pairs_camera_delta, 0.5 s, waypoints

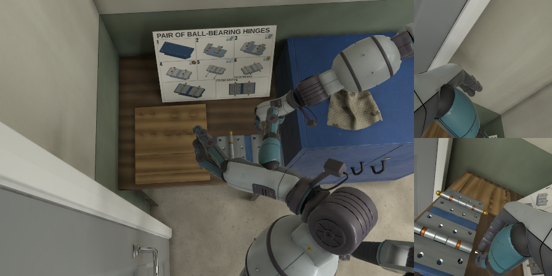R 211 -42 1381, -3 42 91, -100 -5 -1, 0, tips 21 46 153, 25 71 155, 9 56 79. L 55 -24 715, -18 -77 61, 96 -28 -7, 119, tips 21 14 152, 30 -130 154, 6 -130 154. Base. Camera 1385, 0 -29 -96

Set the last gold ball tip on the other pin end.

R: position x=+0 y=+10 z=-4 rotation rx=+1.2 ry=+1.6 rz=+5.4 thumb thumb_x=+4 thumb_y=+22 thumb_z=-8 index index_x=+3 index_y=-22 index_z=-8 middle middle_x=+0 middle_y=+0 middle_z=+0 | L: position x=+0 y=+0 z=+0 rotation rx=+0.1 ry=+0.0 rz=-0.1 thumb thumb_x=+0 thumb_y=+0 thumb_z=+0 middle middle_x=+0 middle_y=+0 middle_z=+0 | base forward=+0 left=+0 turn_left=+0.0
